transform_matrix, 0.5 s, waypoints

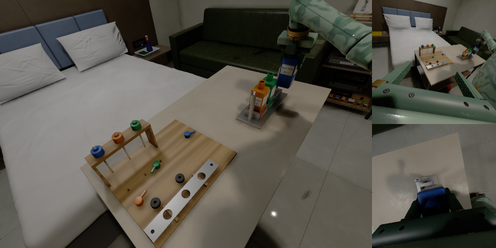R -109 -725 186, -21 -19 -96, -65 76 -1, 51. L 395 108 425, 14 -93 -35, -99 -13 -6, 110. Base. Camera 350 -117 509, -1 -74 -67, -99 12 -12
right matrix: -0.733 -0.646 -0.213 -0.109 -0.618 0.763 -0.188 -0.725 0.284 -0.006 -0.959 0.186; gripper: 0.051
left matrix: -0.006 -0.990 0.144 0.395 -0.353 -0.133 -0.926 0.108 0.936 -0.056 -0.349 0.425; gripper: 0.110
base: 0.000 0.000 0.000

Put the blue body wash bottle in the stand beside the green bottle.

right matrix: -0.733 -0.647 -0.213 -0.083 -0.619 0.763 -0.188 -0.754 0.284 -0.006 -0.959 0.153; gripper: 0.046
